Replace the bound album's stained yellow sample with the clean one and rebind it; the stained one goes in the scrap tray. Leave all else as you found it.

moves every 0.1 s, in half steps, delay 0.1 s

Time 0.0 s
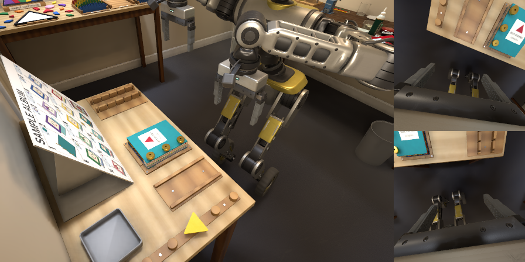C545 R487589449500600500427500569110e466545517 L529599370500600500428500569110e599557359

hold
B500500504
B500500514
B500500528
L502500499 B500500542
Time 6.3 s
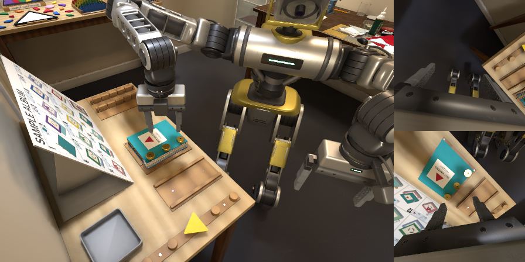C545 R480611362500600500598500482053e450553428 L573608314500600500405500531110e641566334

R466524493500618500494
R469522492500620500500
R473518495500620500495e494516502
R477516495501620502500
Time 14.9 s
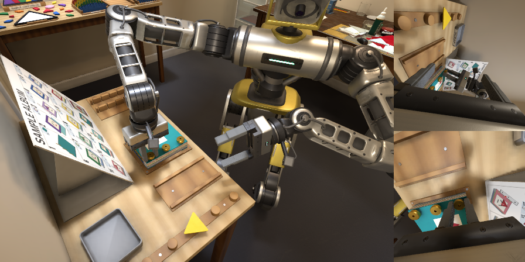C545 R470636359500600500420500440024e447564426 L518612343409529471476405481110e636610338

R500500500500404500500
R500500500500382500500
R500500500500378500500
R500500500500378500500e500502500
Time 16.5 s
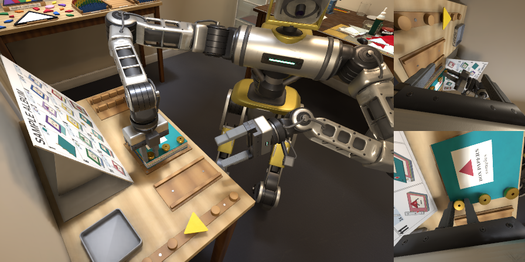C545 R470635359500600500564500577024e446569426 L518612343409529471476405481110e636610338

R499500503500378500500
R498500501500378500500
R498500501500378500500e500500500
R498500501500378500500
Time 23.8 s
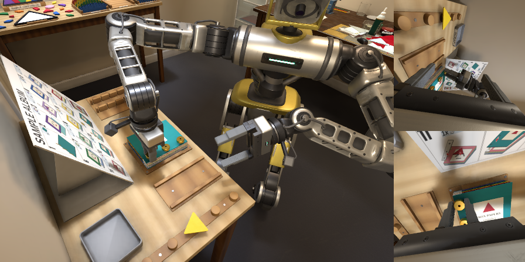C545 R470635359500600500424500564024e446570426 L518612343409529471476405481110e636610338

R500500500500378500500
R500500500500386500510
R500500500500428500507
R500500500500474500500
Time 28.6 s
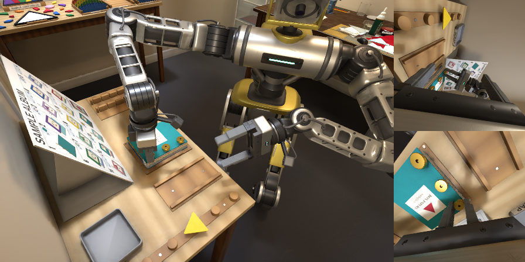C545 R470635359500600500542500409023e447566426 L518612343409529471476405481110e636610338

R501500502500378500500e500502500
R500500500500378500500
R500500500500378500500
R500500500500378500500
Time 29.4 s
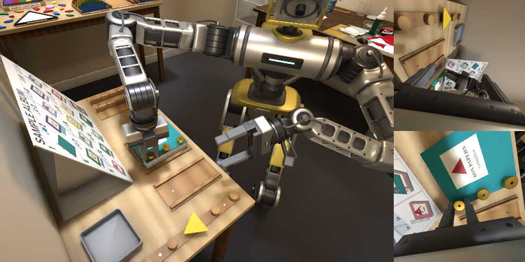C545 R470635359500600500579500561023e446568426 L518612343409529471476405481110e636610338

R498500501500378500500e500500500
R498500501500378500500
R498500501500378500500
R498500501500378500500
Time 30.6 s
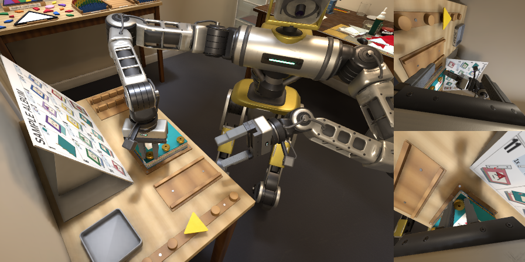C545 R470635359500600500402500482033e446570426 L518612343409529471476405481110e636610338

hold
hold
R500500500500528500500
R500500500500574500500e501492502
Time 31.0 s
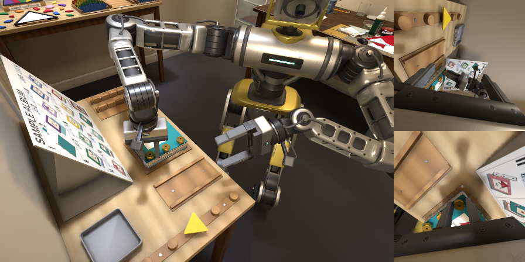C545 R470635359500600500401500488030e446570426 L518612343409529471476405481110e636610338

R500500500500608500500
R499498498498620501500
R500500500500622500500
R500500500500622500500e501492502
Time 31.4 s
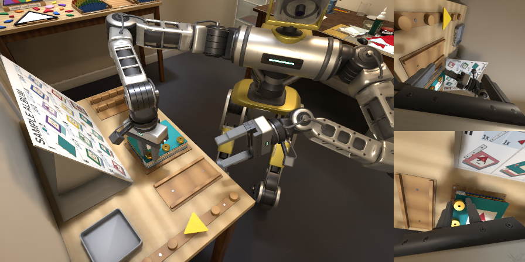C545 R470635359500600500424500566030e446570426 L518612343409529471476405481110e636610338

R500500500500622500500
R500500500500622500500
R500500500500622500500
R500500500500622500500e500496500
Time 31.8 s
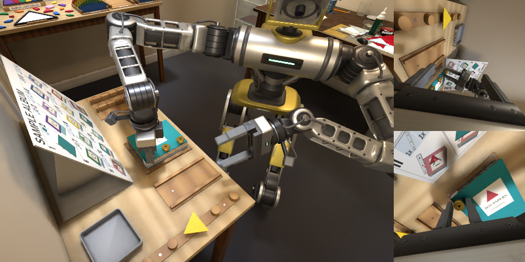C545 R470635359500600500504500600030e446569426 L518612343409529471476405481110e636610338

R500500500500622500500
R500500500500622500500
R500502500500622500500e502494499
R500500500500622500500
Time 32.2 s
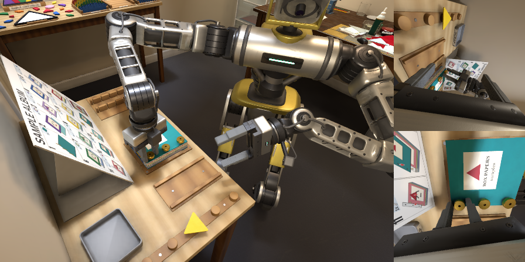C545 R470635359500600500581500559030e446568426 L518612343409529471476405481110e636610338

R502498499500622500500
R500500500500622500500
R500500500500622500500e502490499
R500500500501622502500
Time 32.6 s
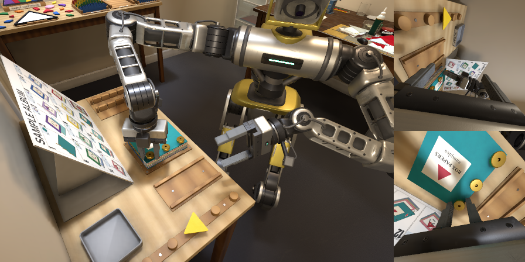C545 R470635359500600500597500474030e446567426 L518612343409529471476405481110e636610338

R500500500501622502500
R500502500500622500500
R500500500500622500500
R500500500500622500500e502492499
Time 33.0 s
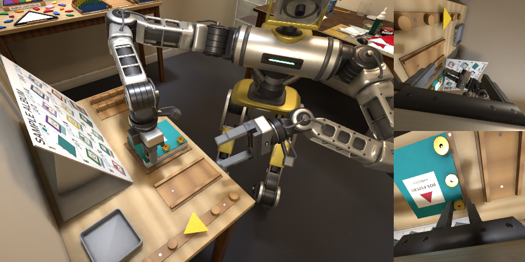C545 R470635359500600500529500404030e447567426 L518612343409529471476405481110e636610338

R500500500500622500500
R500498500500622500500
R500500500500622500500
R500500500500622500500e502492499
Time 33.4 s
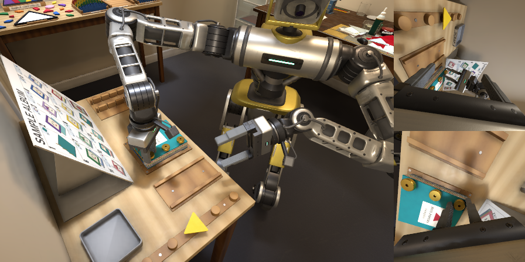C545 R470635359500600500453500412030e447566426 L518612343409529471476405481110e636610338

R500500500500596500500
R500500500500548500500
hold
R500500500
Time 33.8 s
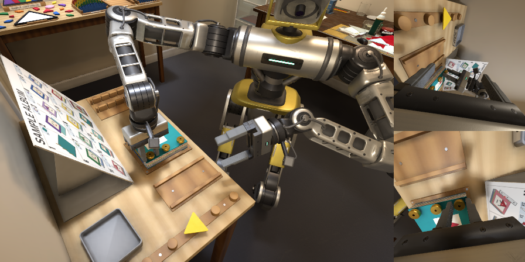C545 R470635359500600500420500440030e447565426 L518612343409529471476405481110e636610338

hold
R500498500500500500470
hold
R500500500
hold
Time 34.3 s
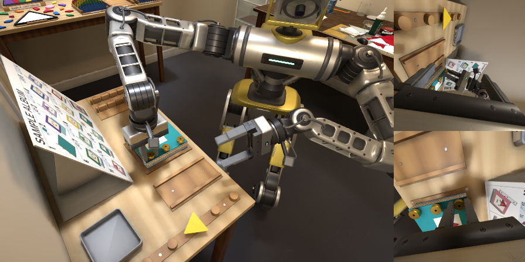C545 R470635359500600500420500440023e447565426 L518612343409529471476405481110e636610338

R500500500500472500500
R500500500500424500500
R500500500500392500500e500500500
R500500500500380500500
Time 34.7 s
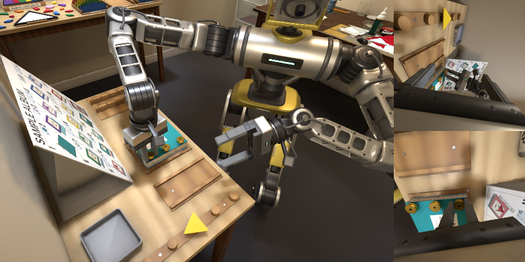C545 R470635359500600500446500416023e447565426 L518612343409529471476405481110e636610338

R500500500500378500500
R500500500500378500500
R500500500500378500500e500500500
R500500500500378500500
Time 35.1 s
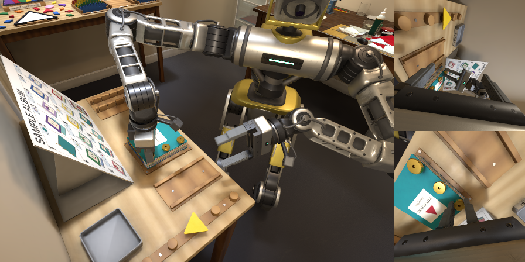C545 R470635359500600500532500405023e447566426 L518612343409529471476405481110e636610338

R500500500500378500500
R500500500500378500500
R500500500500378500500e500500500
R500500500500378500500
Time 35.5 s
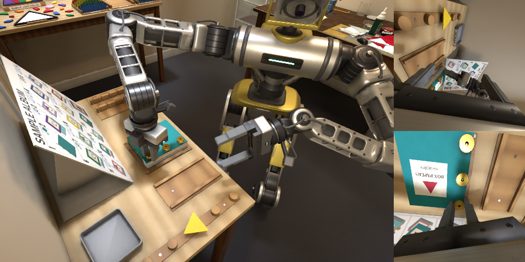C545 R470635359500600500594500466023e446567426 L518612343409529471476405481110e636610338

R500500500500378500500
R500500500500378500500
R500500500500378500500e500502500
R500500500500378500500
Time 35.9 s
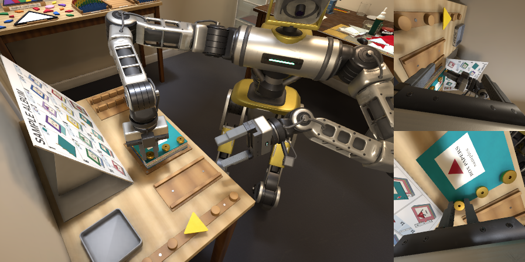C545 R470635359500600500586500552023e446568426 L518612343409529471476405481110e636610338

R500500500500378500500
R500500500500378500500e500500500
R500500500500378500500
R500500500500378500500
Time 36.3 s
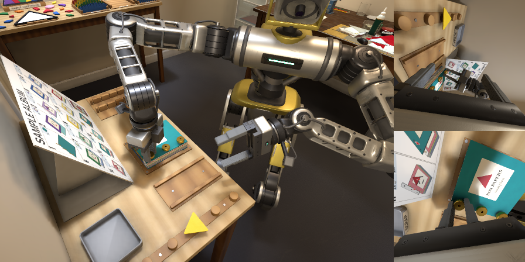C545 R470635359500600500513500599023e446568426 L518612343409529471476405481110e636610338

R500500500500378500500
R500500500500378500500e500500500
R500500500500378500500
R500500500500378500500
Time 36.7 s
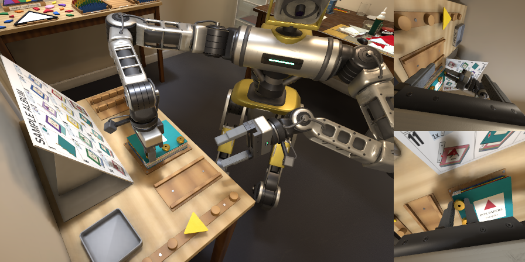C545 R470635359500600500431500572023e446569426 L518612343409529471476405481110e636610338

R500500500500378500500
R500500500500378500500e500500500
R500500500500404500510
R500500500500452500508
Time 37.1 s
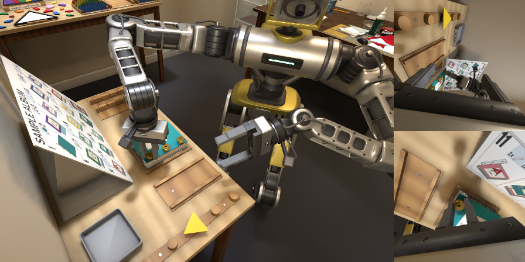C545 R470635359500600500400500493023e446570426 L518612343409529471476405481110e636610338

hold
hold
R500500500500526500500
R500500500500574500500
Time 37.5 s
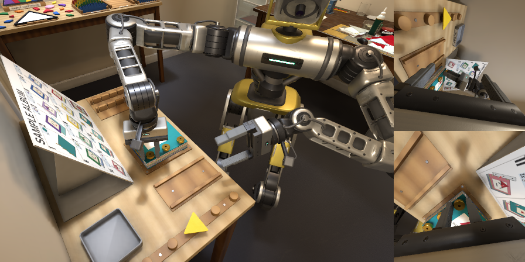C545 R470635359500600500401500483031e446570426 L518612343409529471476405481110e636610338

R500500500500610500500e501496497
R500500500500620500500
R500500500500622500500
R500500500500622500500e502492499
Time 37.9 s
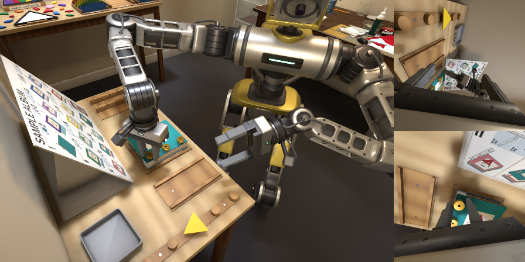C545 R470635359500600500418500557031e446570426 L518612343409529471476405481110e636610338

R500500500500622500500
R500498500500622500500
R500500500500622500500
R500500500500622500500e500498500
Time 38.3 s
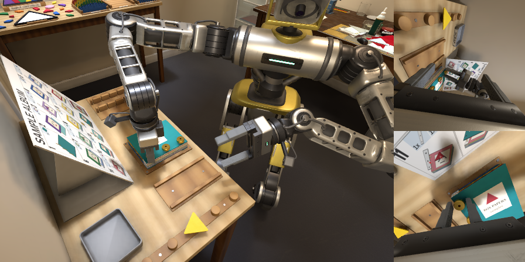C545 R470635359500600500493500600031e446569426 L518612343409529471476405481110e636610338

R500500500500622500500
R500500500500622500500e502492499
R500502500500622500500
R500500500500622500500
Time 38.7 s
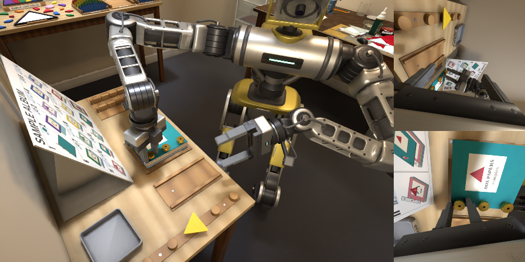C545 R470635359500600500574500568031e446568426 L518612343409529471476405481110e636610338

R500500500500622500500
R500500500500622500500e502490499
R500500500500622500500
R500498500500622500500
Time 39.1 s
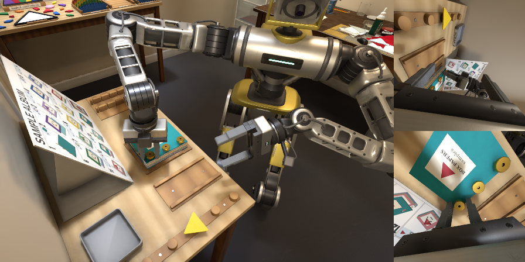C545 R470635359500600500599500485031e446567426 L518612343409529471476405481110e636610338

R500500500500622500500
R500500500501622502500
R500500500501622502500e501494497
R500500500500622500500
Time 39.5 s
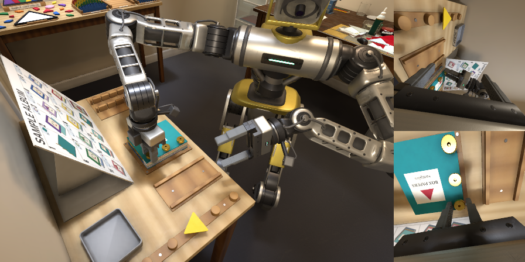C545 R470635359500600500550500413031e447566426 L518612343409529471476405481110e636610338

R500500500500622500500e502490499
R500502500500622500500
R500500500500622500500
R500500500500622500500e502494499
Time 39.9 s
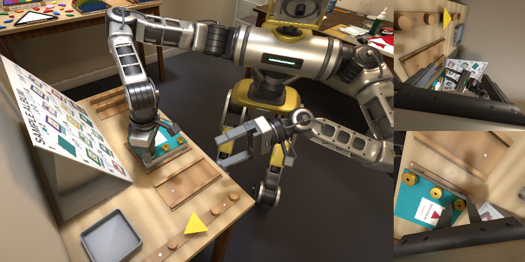C545 R470635359499600500463500407031e447565426 L518612343409529471476405481110e636610338

R500500500500596500500
R500498500500548500500
hold
hold
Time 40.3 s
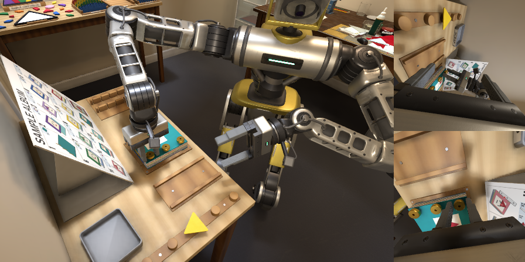C545 R470635359500600500420500440031e447565426 L518612343409529471476405481110e636610338

hold
R500500500500500500469
hold
hold
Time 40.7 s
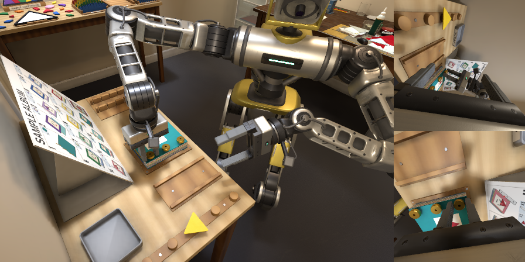C545 R470635359500600500420500440023e447565426 L518612343409529471476405481110e636610338

hold
R500500500500474500500
R500500500500426500500
R500500500500392500500
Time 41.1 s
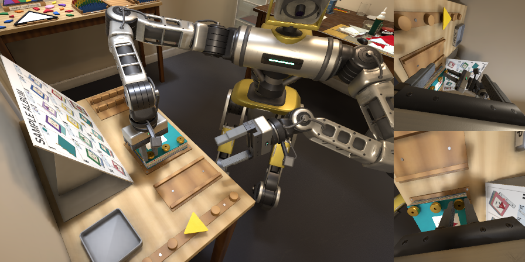C545 R470635359500600500437500423023e447565426 L518612343409529471476405481110e636610338

R500500500500382500500e500500500
R500500500500382500500
R500500500500380500500
R500500500500380500500
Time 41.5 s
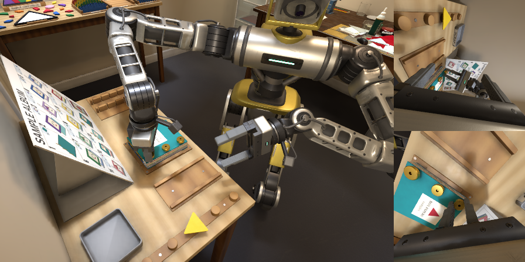C545 R470635359500600500519500402023e447566426 L518612343409529471476405481110e636610338

R501500502500380500500e500502500
R501500502500380500500
R500500500500380500500
R500500500500382500500e500500500
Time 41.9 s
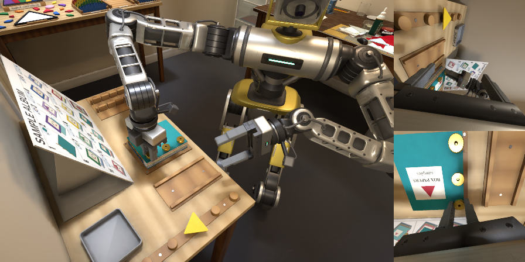C545 R470635359500600500588500452023e446567426 L518612343409529471476405481110e636610338

R500500500500382500500
R500500500500380500500
R500500500500380500500
R498500501500380500500e500502500
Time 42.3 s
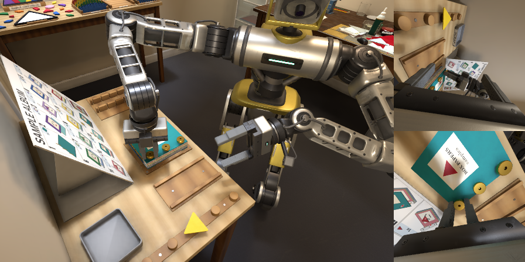C545 R470635359500600500593500536023e446568426 L518612343409529471476405481110e636610338

R500500500500380500500
R500500500500380500500
R500500500500380500500
R500500500500380500500e500498500
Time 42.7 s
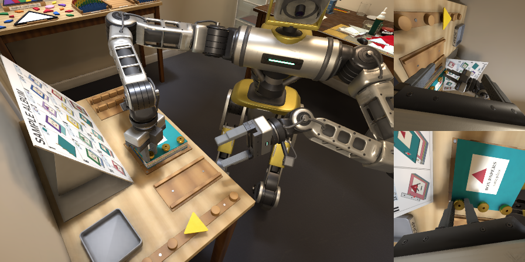C545 R470635359500600500531500595023e446569426 L518612343409529471476405481110e636610338

R500500500500382500500
R500500500500382500500
R498500501500380500500
R498500501500380500500e500500500
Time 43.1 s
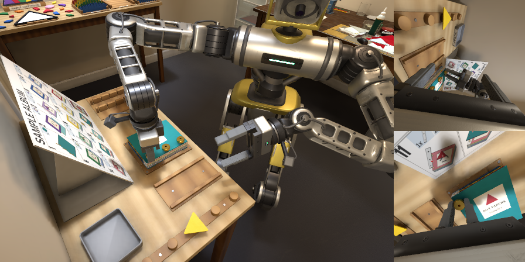C545 R470635359500600500447500585023e446569427 L518612343409529471476405481110e636610338

R500500500500380500500
R500500500501380502500
R500500500500380500500
R500496500500408500500e501498497
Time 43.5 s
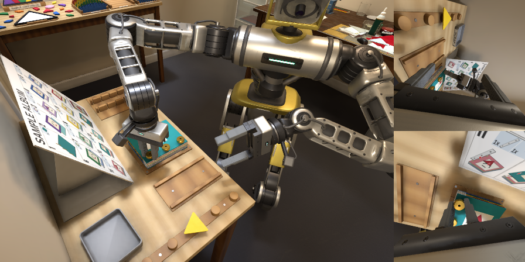C545 R470635359500600500401500513023e446570426 L518612343409529471476405481110e636610338

R500490500500454500500
R500484500
R500484500
R500488500
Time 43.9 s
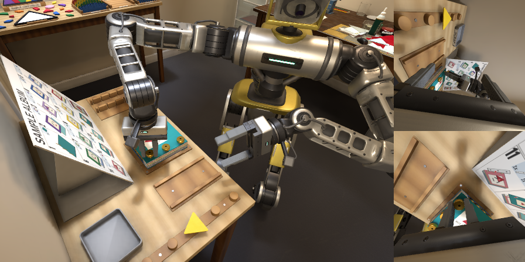C545 R470632359500600500400500493023e446569427 L518612343409529471476405481110e636610338

R500494500
hold
hold
R488500513500550500500
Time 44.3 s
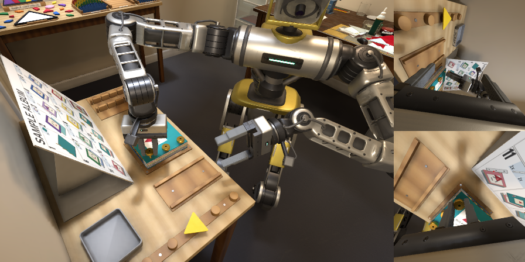C545 R470631359500600500400500496023e446569427 L518612343409529471476405481110e636610338

R471500527500600500500
R454500548500620500500
R440502564500620500500
R431502574500620500500
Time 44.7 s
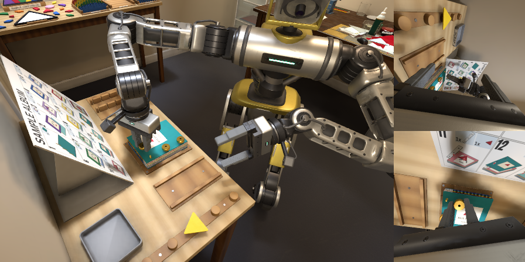C545 R461631368500600500425500567023e444573439 L518612343409529471476405481110e636610338

R428502577502622499500
R426502578502622499500
R429506574501622502500
R443520561501620502500
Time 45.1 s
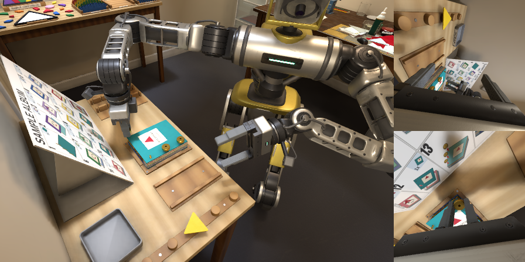C545 R446632385500600500506500600023e446580457 L518612343409529471476405481110e636610338

R459536545502620499500
R476546523502622499500
R493550509501614502500
R501540502501572502500
